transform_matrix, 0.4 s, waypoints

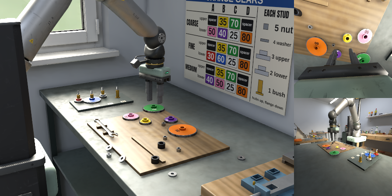R 169 -540 102, 0 0 -100, 95 30 0, 38. Base. Camera -875 54 506, 84 -45 -32, -48 -88 -1
matrix: -0.304 0.953 0.000 0.169 0.953 0.304 0.004 -0.540 0.004 0.001 -1.000 0.102; gripper: 0.038
base: 0.000 0.000 0.000

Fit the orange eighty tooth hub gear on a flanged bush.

matrix: -0.304 0.953 -0.003 0.062 0.953 0.304 0.004 -0.577 0.005 -0.002 -1.000 0.077
